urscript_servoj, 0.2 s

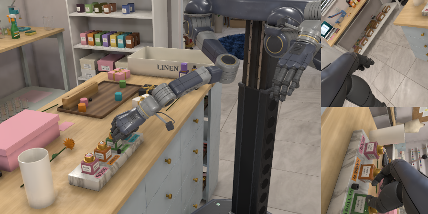R joints -63 68 88 64 -108 -38 1, 625 -86 98, 12 -61 -78, 99 11 7, 12, tips 15 28 124, 15 65 125, 6 44 74, -10 40 66, -21 39 60. L joints 92 79 -43 113 87 -102 13, 356 401 349, 0 0 -100, -100 0 0, 96, tips 15 12 123, 21 -106 124, 4 -106 125, -13 -107 122, -28 -104 102. Torso joints 691. Base. Camera 1259 902 737, -59 -70 -40, -75 66 -3
servoj([-1.0936, 1.1832, 1.5385, 1.1193, -1.8874, -0.6678, 0.0142]) # right
rq_move(224) # right
set_thumb([0.015, 0.028, 0.124]) # right
set_index([0.015, 0.065, 0.125]) # right
set_middle([0.006, 0.044, 0.074]) # right
set_ring([-0.010, 0.040, 0.066]) # right
set_little([-0.021, 0.039, 0.060]) # right
servoj([1.6144, 1.3744, -0.7473, 1.9730, 1.5169, -1.7795, 0.2317]) # left
rq_move(0) # left
set_thumb([0.015, 0.012, 0.123]) # left
set_index([0.021, -0.106, 0.124]) # left
set_middle([0.004, -0.106, 0.125]) # left
set_ring([-0.013, -0.107, 0.122]) # left
set_little([-0.028, -0.104, 0.102]) # left
set_torso([0.691])
set_base([0.000, 0.000, 0.0000])

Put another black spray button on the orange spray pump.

servoj([-1.0902, 1.1629, 1.5363, 1.0977, -1.8929, -0.6407, -0.0602]) # right
rq_move(225) # right
set_index([0.015, 0.066, 0.125]) # right
set_base([0.000, 0.000, 0.0002])
